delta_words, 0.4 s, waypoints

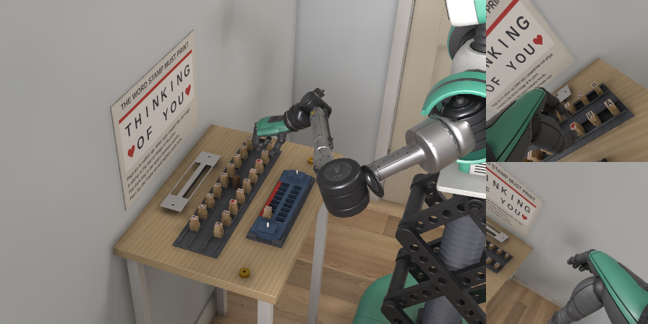R 243 661 1635, 0 100 0, -93 0 38, 96, tips 15 -12 123, 21 106 124, 4 106 125, -13 107 122, -28 104 102. L 61 1021 1408, -14 99 6, 91 16 -37, 10, tips 15 -29 124, 15 -65 125, 6 -43 74, -10 -40 66, -21 -40 59. Base. Camera 1939, 0 60 80, 100 0 0

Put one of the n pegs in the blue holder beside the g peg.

R right 0 tipaway 0 L down 14 away 40 tipleft 1t500499500i500500500m500500501r500500500l500500500 B500500500
